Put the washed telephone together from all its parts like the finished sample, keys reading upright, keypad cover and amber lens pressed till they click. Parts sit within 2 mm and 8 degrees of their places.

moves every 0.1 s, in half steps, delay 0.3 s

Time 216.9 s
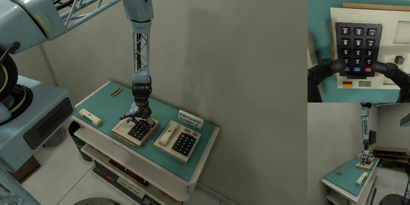C542 R487705426499600500416499554048t500464658i530625657m500535660r470620661e481520427

hold
Rr500504496
Rt500496506m500504506
R500502500t500492511m500507511
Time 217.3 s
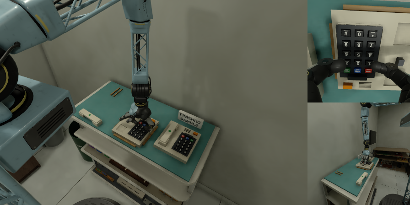C542 R487705426499600500416499554048t500464658i530625657m500535660r470622659e481520428

R500504500t500494510m500506510r500503497
R499506502r500503497
R499506502t500498503
R500508500t500500501
R500510500t500501499r500503497
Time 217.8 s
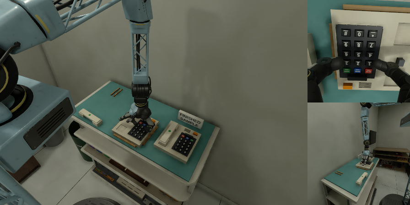C542 R487706426499600500416499554062t500457668i530625657m500542671r470621660e481521428

R500512500
R500516500
R500520500t500498500r500503497
R500524500
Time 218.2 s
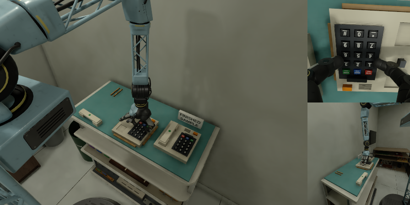C542 R487707426499600500416499554061t500457669i530625657m500542671r470620661e481522429

R500528500r500503497
R500530500t500497502r500503497
R500534500m500500502r500503497
Rt500497503m500500503r500503497
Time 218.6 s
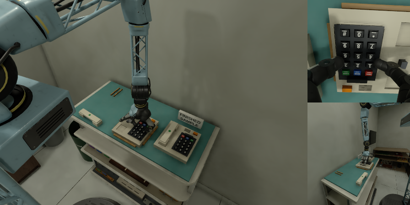C542 R486708426500600500416500554062t500457667i530625657m500542670r470619662e480523430

Rt500497504
Rt500498504m500500504r500505496
Rt500499504m500500505
Rt500500504r500505496
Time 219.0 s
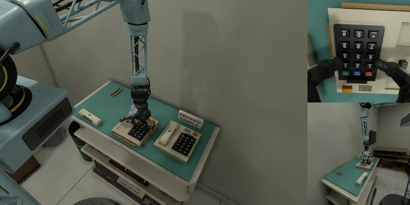C542 R486708426500600500416501554063t500456666i530625657m500542669r470616664e479523430

R501530498t500504497m500495496r500506495
R501522498t500506493m500494493
R500512500t500505493m500493493
R496494502m500500501
